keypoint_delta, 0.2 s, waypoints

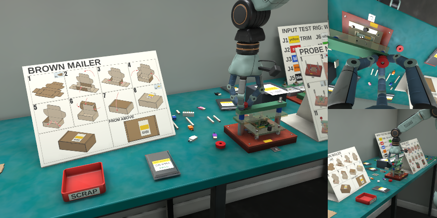R 222 294 703, -1 100 0, -100 -1 -10, 23, tips 0 -19 146, 17 11 146, -18 8 146. Base. Camera 424, -2 39 92, 100 5 0

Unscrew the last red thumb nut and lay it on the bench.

R499500499480500511520500488t500512495i483490491m517495492
